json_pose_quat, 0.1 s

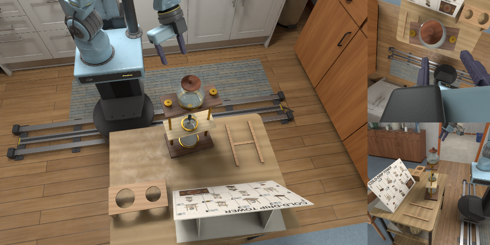R 463 354 1220, 41 23 -88, 47 -88 -1, 57. Base. Camera 1002 275 1742, -49 8 -87, 15 99 0
{"arm": {"position": [0.463, 0.354, 1.220], "rotation": [0.065, -0.941, -0.234, -0.234], "gripper": 0.057}, "base": [0.000, 0.000, 0.000]}

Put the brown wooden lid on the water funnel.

{"arm": {"position": [0.446, 0.345, 1.233], "rotation": [0.064, -0.942, -0.234, -0.233], "gripper": 0.072}}
